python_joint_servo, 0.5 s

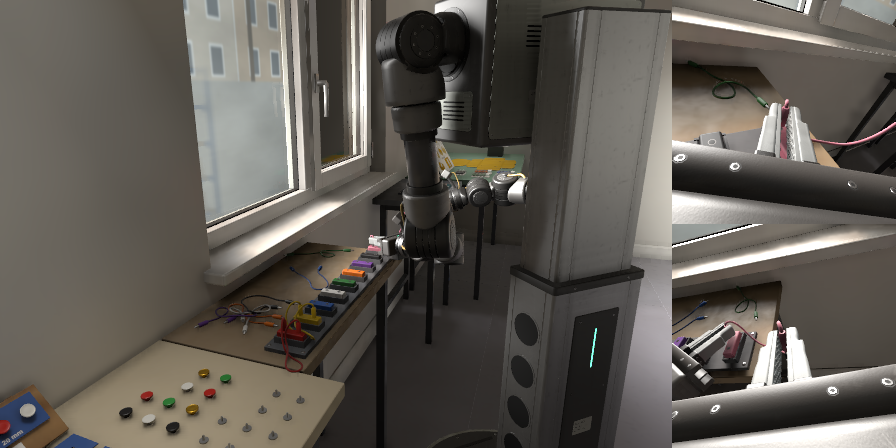R joints 12 14 -27 88 -35 -12 17, 538 -20 859, 53 78 -34, 83 -56 0, 8. L joints -2 -6 -42 70 60 6 12, 498 136 796, 95 30 -13, 30 -95 0, 8. Torso joints 830. Base. Camera -740 700 1235, 91 -32 -27, -34 -94 -2
right.servo_j([0.210, 0.247, -0.470, 1.539, -0.616, -0.217, 0.298])
right.gripper.move(0.008)
left.servo_j([-0.037, -0.106, -0.728, 1.224, 1.046, 0.111, 0.212])
left.gripper.move(0.008)
torso.move(0.830)
base.move(0.000, 0.000, 0.000)

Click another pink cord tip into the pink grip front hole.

right.servo_j([0.214, 0.246, -0.470, 1.532, -0.617, -0.216, 0.298])
right.gripper.move(0.000)
left.servo_j([-0.029, -0.117, -0.713, 1.168, 1.033, 0.131, 0.244])
left.gripper.move(0.000)
base.move(0.000, 0.000, -0.001)
